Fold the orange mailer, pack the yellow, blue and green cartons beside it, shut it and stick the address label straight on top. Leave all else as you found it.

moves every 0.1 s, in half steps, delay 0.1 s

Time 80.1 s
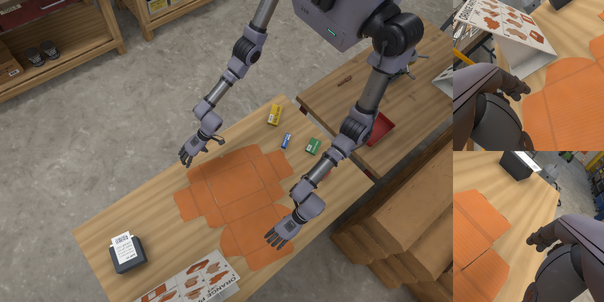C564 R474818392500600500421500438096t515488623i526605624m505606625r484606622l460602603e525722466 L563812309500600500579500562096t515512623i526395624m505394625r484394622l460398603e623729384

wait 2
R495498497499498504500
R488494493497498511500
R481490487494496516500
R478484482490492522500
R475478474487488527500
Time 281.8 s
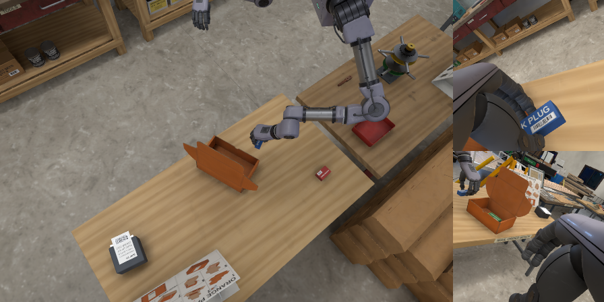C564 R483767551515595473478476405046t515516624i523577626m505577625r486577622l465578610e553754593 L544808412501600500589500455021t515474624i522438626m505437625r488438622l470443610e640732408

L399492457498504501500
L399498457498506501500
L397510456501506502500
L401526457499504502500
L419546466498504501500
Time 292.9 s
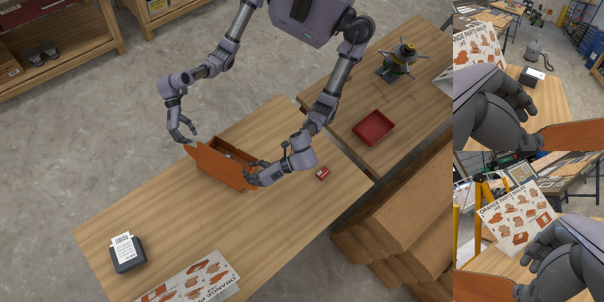C564 R472766392569562463451502413024t515528625i522566625m505566625r487567622l468567610e503760489 L528766358434562543554499584024t515473625i522434626m505434626r487433622l468432610e609767426

R540534482m500495500 L466536525m500506500r500505500l501505500
R539532482498498501500t500505500i500496500m500495500r500495500l501494500 L469532522t500494500i499506500m500506500r500505500l501506500
R527522486t500505500i500496500m500495500r500495500l501494500 L481520514t500494500i499506500m500506500r500505500l501506500
R514512492500500500500t500505500i500496500m500495500r500495500l501494500 L493508506t500495500i499506500m500506500r500505500l501506500
R508506498t500505500i500496500m500495500r500495500l501494500 Lt500494499i499507499m500506499r500505500l501506500
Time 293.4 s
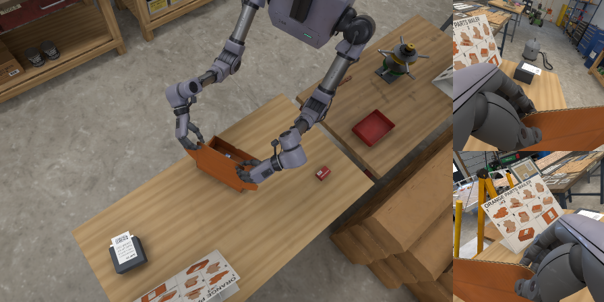C564 R480773387570561463452501412011t515534625i522561625m505559625r488560622l469559610e510762487 L521774363434562543554499584007t515464625i521442626m505442626r488440622l469440610e603769432

Rt500505500i500496500m500495500r500495500l501495500 L500500500499500502500t500497499i500503499m500502499r501506500l501506500
R501500502497500503500t500505500i500495500m500495500r500495500 L501500504495500504500t501488496i499506497m500503498r501508500l501507500
R502500506491498505500t500500499i500495500m500496500r500495500 L504500507488502508500t503479491i499511495m500505497
R507502510483496511500t500500499i500495500m500499499 L508502512479504513500t504472486i499515493m500508496r500505498
R509504516474496516500t500508497i500498499m500497498r500499499l500498500 L511504516472506517500t504473487r500506497
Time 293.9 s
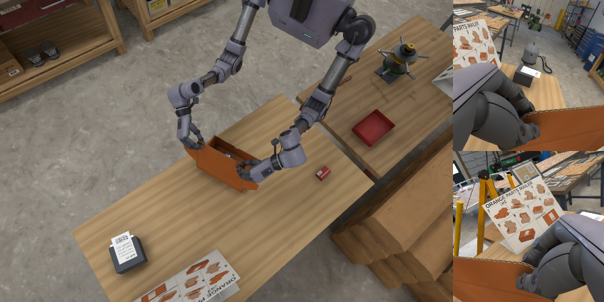C564 R481774387569562462453498412001t515539625i521555625m505554626r489553622l471552610e511763488 L521774364433562541555504584000t515460624i521446625m505446625r489448623l471449610e605770433

R511504517470494517500t502520493i500494497m500495497r500498499l501497500 L511504517468506518500
R510504518468492520500t503529488i499489494m500493497r500497498 L511506517467506516500i499516493r500503498
R510508518468494520500t503529487i499485493m500492496 L511510517467506516500t503475488i499518492
R509510516468494520500i499483493m500491496 L510512518467506516500m500506497r500502499
R510512518469494522500t502526488 L510516518467508516500
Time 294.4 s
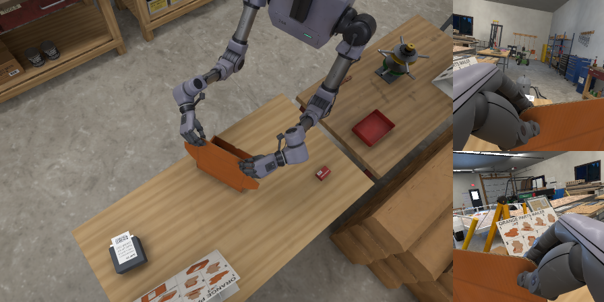C564 R484775392559560447462462415000t516543624i521556625m505553625r489550621l471549610e515771500 L524774368424560525555540573000t516458623i521444626m505447625r489451621l471450610e615776442

R510516518469494522500i499482492 L510518518467508516500t502476489r500500501
R509520516469494522500i498481491r500499500 L510522518467506514500
R509524516471494523500 L509526516467506514500t501478489i498521491r500502499
R510526514471494523500 L509528516467506514500
R510528514471494523500 L507530517466504512500
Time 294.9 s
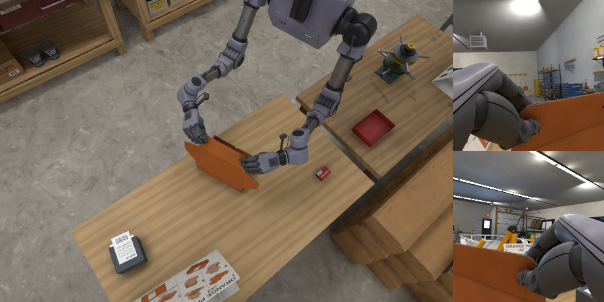C564 R486777395550554432478432430000t516544624i521557626m505553626r489550621l471549610e515774509 L526776371416553511550569552000t517456623i521443626m505447625r489451621l471450610e624778445

R508528514471496523500 L507530515466504512500
R508526512471496523500 L506528513466506512500
R507526510471496523500i499483493m500490495r500497498 L505528511468506512500
R504526507471496523500 L505528509466504512500t501476489i499518492
R504526507473496523500 L502528508466504512500
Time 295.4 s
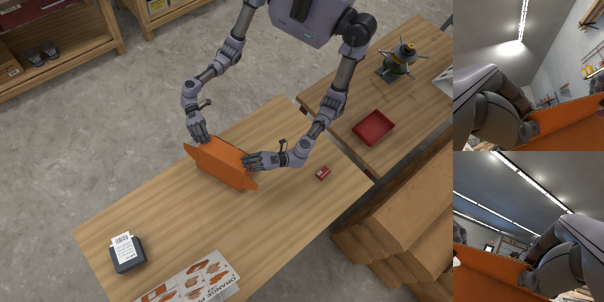C564 R487782397541543420498412452000t515542624i521555625m505554626r489551621l471549610e511774513 L527782374410543498541588524000t516459624i521445625m505447625r489450621l471450610e630777443

R504526505472496525500 L502528506466504512500
R504526505472498525500 L504528505466502512500
R503524503473498523500 L501526504466502512500
R501526502474498525500 L501528502466502510500
R500526500474498525500 L499528498466500510500
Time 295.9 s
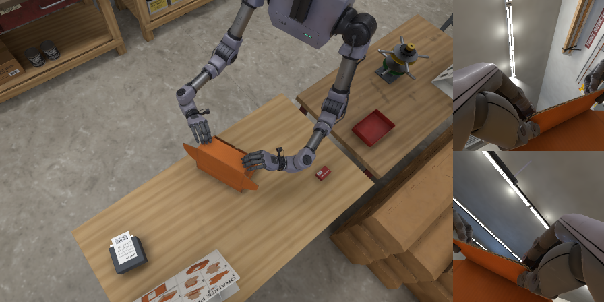C564 R488787398534528410520405478000t515542624i521555625m505554626r489551621l471549610e505771508 L528787375405528487529595492000t515459624i521445625m505447625r489450621l471450610e627775437

R500528500474498525500 L499528498466500510500
R500526500476498524500 L500526500467500510500
R500518500488500516500 L500518500481500506500
L500512500
Rt502526488r500499499 Lt501475488m500506497
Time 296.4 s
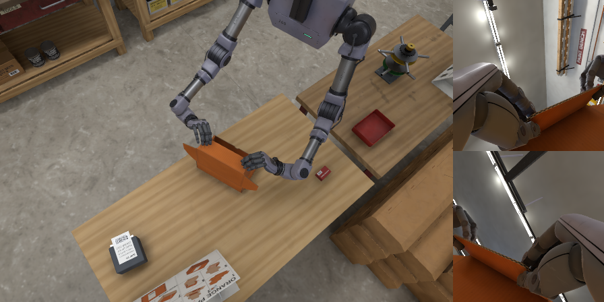C564 R487790397530514406538407498000t515542624i521556625m505554626r489551621l471549610e499764499 L527790374403514481519593468000t515459624i521445626m505447625r489450621l471450610e622772431

hold
Rt502531485i498480491m500487494r500498499 Lt500481492i499513494m500504498
R502502501513498494500t504538478i498476488m500485492r500497499 L507500502508500493500t500493498i500505499m500502500r500501500
R501496504521498487500t505539476i498475487m500484492 L511492503517500489500t500501500i500499500m500499500r500499500
R503494503525500484500t505539476 L516490506520500490500l500499500
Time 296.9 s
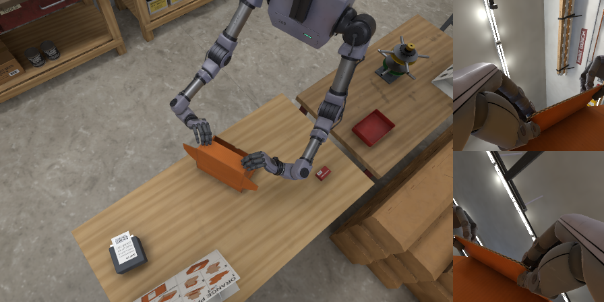C564 R488789398532518407533406493000t515542624i521556625m505554626r489551620l471549610e501766502 L528789374403518482523594474001t515460624i521443626m505446626r489449622l471450610e625774433

R501494502525500484500r500497499 L518486505520500492500t500501499i500500499m500499499r500499499l500498500
R501492502524500482500 L516484504520500492500t500501500r500499500
R501492502526500482500 L517484501520500492500t500503500i500498500m500497500r500497500l499496500
R500490500528502481500 L525482499520500492500t500507500i501494499m500494500r499491500l498492500
R499488496529502479500 L532478495522500491500t500510500i501490499m500490500r499489500l498488500
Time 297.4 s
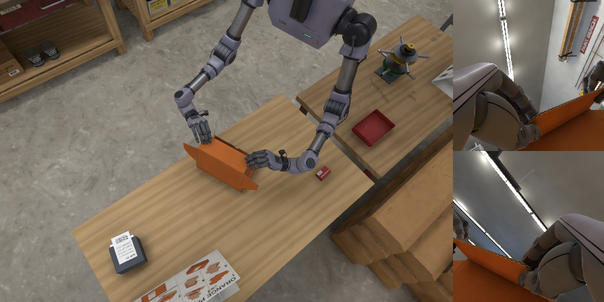C564 R488786398536531412517405473000t515543624i521556625m505554626r489551621l471549610e507772510 L533785375405529487530595492007t515464624i522441626m505442625r489446621l470446609e633775438

R499488496531502478500 L541474490526500490500t500509500i501492499l497486500
R497488497529502479500 L546474486529498491500i500496501r499492501l498491500
R497488497529502477500 L547478482531498491500i500500501m500498501l499495500
R497488497527502477500 L540486480531498493500
R499492498519502486500 L525498478534496494500r500499500
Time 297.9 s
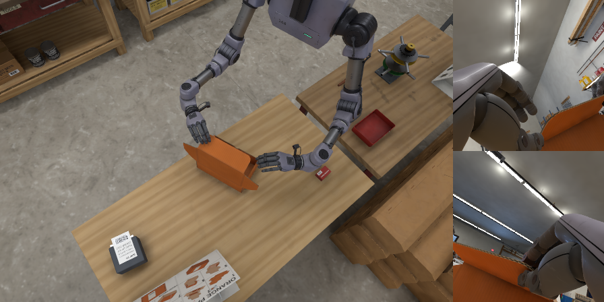C564 R487782397543544421497413450000t515543624i521555625m505554626r489551621l471549610e511774512 L545780371408540496539590519024t515472624i522434626m505434625r488434622l468433610e648773438

R500500500 L515508479535494498500
L508512479535494498500
Rt505538477i498475487r500495498 L508512477535496498500
L508512477535496498500
L510514476535494498500
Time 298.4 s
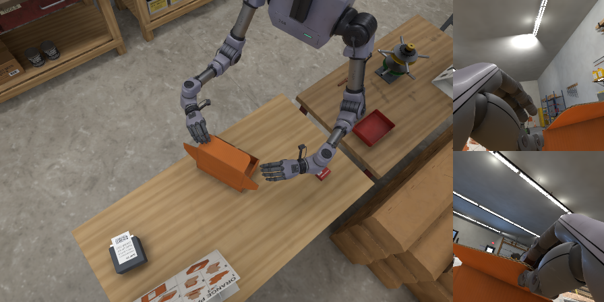C564 R487781397543545422495415448000t515543624i521555625m505554626r489551621l471549610e512775512 L548782365409542506539578549024t515473624i522434626m505434626r487434622l468433610e649772437

L508512479535494498500
L508512479535494498500
L508514477535494498500
L508514477535494498500
L508514477534496496500
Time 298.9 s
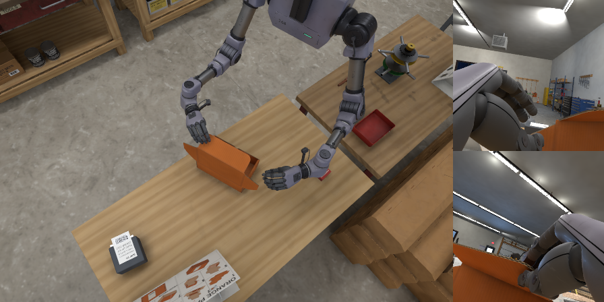C564 R487781397543545422495415448000t515543624i521555625m505554626r489551621l471549610e512775512 L550786359410540516537556574024t515473624i522434626m505434626r487434622l468433610e647772436

L510514478534496496500
L510512476535494498500
L508514479535494498500
L508514479537494497500
L508514479537496497500
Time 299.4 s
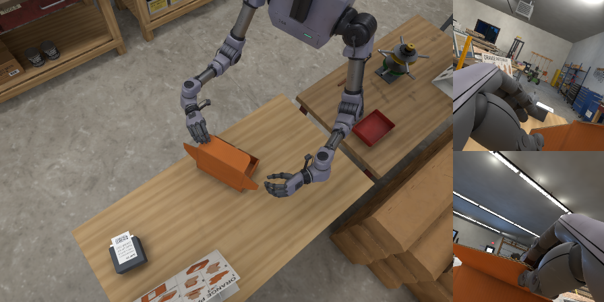C564 R487781397543545422495415448000t515543624i521555625m505554626r489551621l471549610e512775512 L552789353410535525535527590024t515473624i522434626m505434626r487434622l468433610e645772433

L508514477535496498500
L504516480532494497500
L483516493524496497500
L465520502518498499500
L472512504
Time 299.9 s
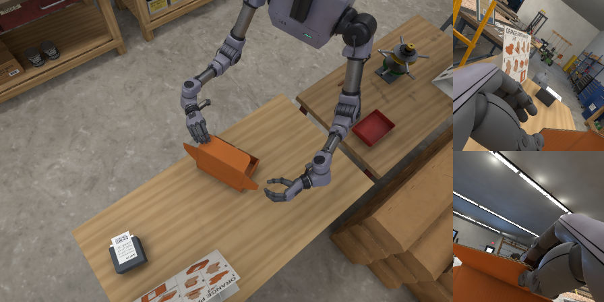C564 R487781397543545422495415448000t515543624i521555625m505554626r489551621l471549610e512775512 L551793350409529530532502595024t515473624i522434626m505434626r487434622l468433610e641771431

L492504502
hold
hold
L480508508i500503500m500502500r500502500l501502500
L461514518500498500500t500496501i499506500m500506500r500506500l501506500
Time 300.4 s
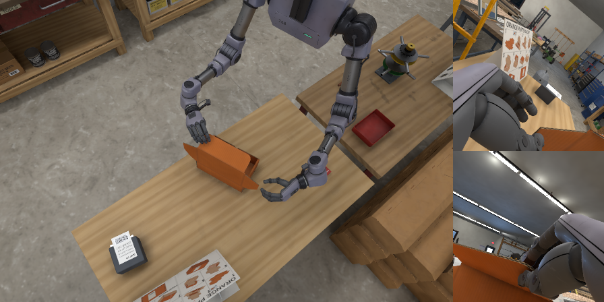C564 R487781397543545422495415448000t515542624i521555625m505554626r489551621l471549610e512775512 L547795350409529531532500595023t515473624i522434626m505434626r488434622l468433610e636772432

L460514518i499506500
L470510513t500496500i499507499m500506499r501506500l501506500
L483506507t500494500i499507500m500506500r501506500l501506500
L495502504t500494500m500505500r501506500l501506500
Lt500495500i500505500m500505500r501506500l501506500
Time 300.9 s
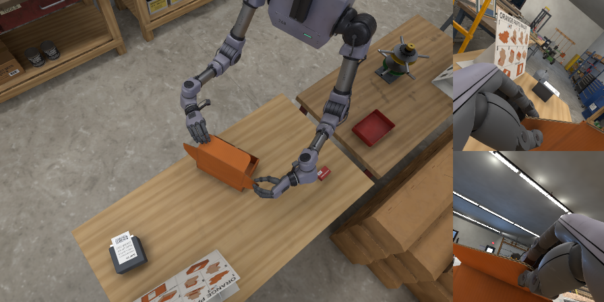C564 R487781397543546422495415448000t515543624i521555625m505554626r489551621l471549610e512775512 L540797354409529530531500595009t515467625i521443626m505442625r488442622l470441610e630774435

L501500504500498500500t500494500i500505500m500506500r501506500l501505500
L504502513500492500500t500494500
Rt506538478m500484491 L509502524501486502500t500495498i500503498m500501499r500502499l501504500
L508502535502482506500t502486494i499507496m500502497r500504498l501504500
L505502538502480506500t503477489i499512494m500505496r500505498
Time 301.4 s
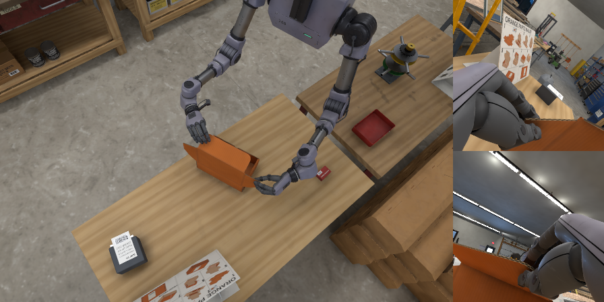C564 R487781397543546422495415448000t515542624i521555625m505554626r489551621l471549610e512775512 L542797357406528521522501597000t515462624i521448625m505447625r489447622l471449610e632777443

L500502542502480506500t503476489i499513494m500506497
L494502542502480506500i499514494r500505498
L485502542502480508500
L479500540502482508500l500501499
L475500537502484506500r500502499
